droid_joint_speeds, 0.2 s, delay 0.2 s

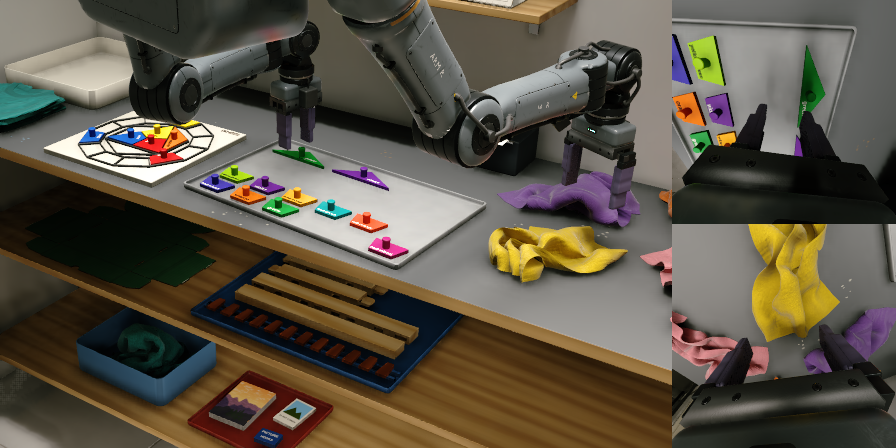R joints 32 -1 -1 64 3 -96 7, 607 -236 124, 0 0 -100, 15 99 0, 94. L joints 7 -1 21 90 -27 -97 -82, 452 347 67, 0 0 -100, 100 4 0, 47. Torso joints 557. Base. Camera -629 -980 768, 59 66 -46, 75 -66 2

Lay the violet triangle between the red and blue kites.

[0.00, 0.00, 0.00, 0.00, 0.00, 0.00, 0.00, 0.00, 0.25, 0.01, -0.51, -0.36, -0.03, 0.10, 0.09, 0.50, 0.000, 0.000, 0.000, 0.00]
